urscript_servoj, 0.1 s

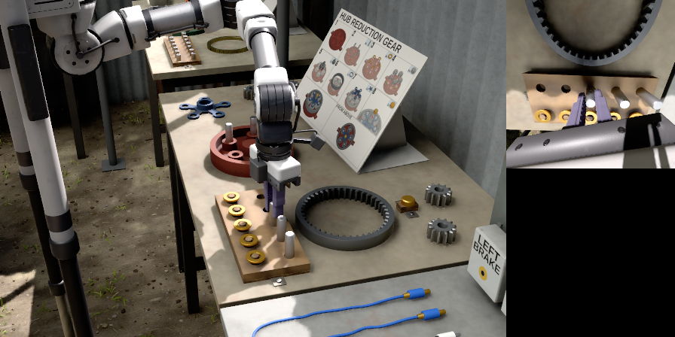R joints 7 100 101 109 85 76 66, 481 -410 60, 1 0 -100, 0 -100 0, 17. Torso joints 681. Base. Camera -37 -1267 726, 42 76 -50, 87 -49 -1
servoj([0.1145, 1.7433, 1.7680, 1.9030, 1.4753, 1.3294, 1.1534])
rq_move(216)
set_torso([0.681])
set_base([0.000, 0.000, 0.0000])

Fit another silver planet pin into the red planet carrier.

servoj([0.1102, 1.7568, 1.7507, 1.9060, 1.4582, 1.3409, 1.1558])
rq_move(237)
